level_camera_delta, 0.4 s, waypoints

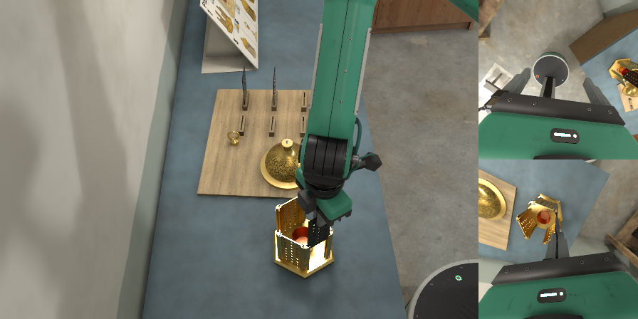R 81 788 429, 0 100 0, 48 0 -88, 2. L 303 625 90, 0 100 0, -65 0 76, 110. Base. Camera 1026, -8 80 59, 99 10 0

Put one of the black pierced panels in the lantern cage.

R499573501500500500498 L499500499 B500500500
